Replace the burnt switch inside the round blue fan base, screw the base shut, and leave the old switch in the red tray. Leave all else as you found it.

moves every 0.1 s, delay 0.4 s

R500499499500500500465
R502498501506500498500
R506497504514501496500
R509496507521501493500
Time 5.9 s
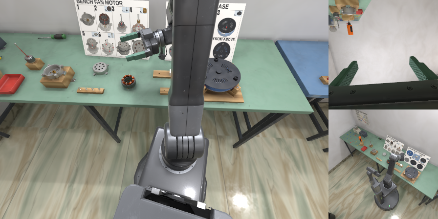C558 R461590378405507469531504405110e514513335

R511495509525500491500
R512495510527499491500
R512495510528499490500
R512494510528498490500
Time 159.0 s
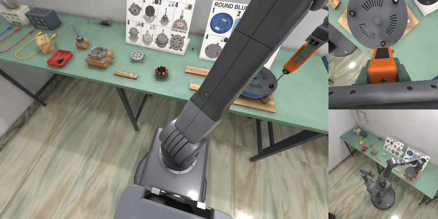C558 R631592362500600501583499556042e551514320

hold
hold
hold
hold
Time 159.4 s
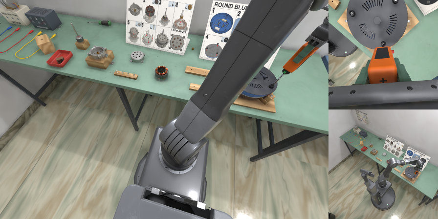C558 R631592362500600501583500555042e551514320

hold
hold
R498507500
hold
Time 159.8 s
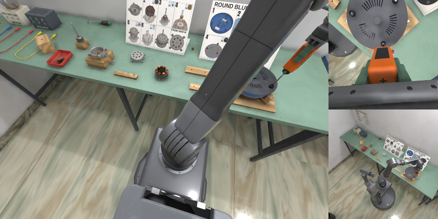C558 R631592362500600501583500555042e551514320

hold
R499507500
hold
R499505500
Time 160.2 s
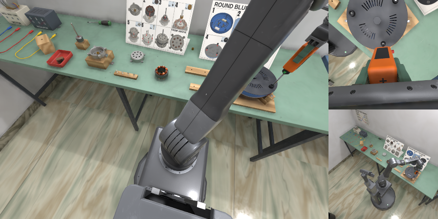C558 R631592362500600501583499556042e551514320

hold
hold
hold
hold
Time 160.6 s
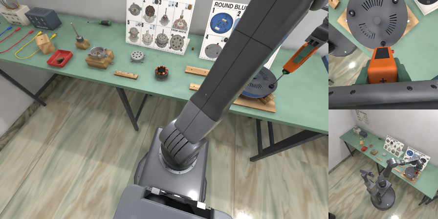C558 R631592362500600501583499556042e551514320

hold
hold
hold
hold
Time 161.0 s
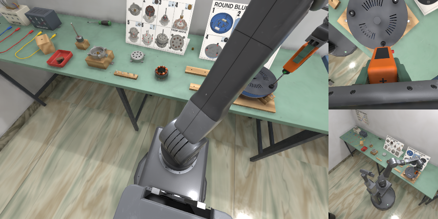C558 R631592362500600501583500556042e551514320

hold
R498506500
hold
R499502500
